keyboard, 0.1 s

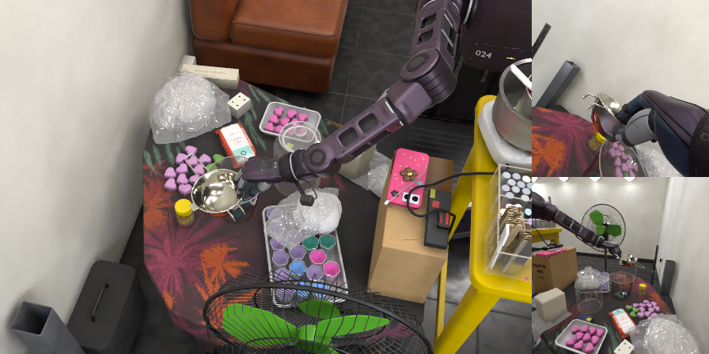R -48 1127 739, -45 89 -1, -89 -45 10, 0, tips 12 31 105, 20 44 105, 5 43 106, -9 35 48, -18 34 44. Camera 1719, 0 82 57, 100 0 0

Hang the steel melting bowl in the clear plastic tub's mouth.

> d3 w8 e4
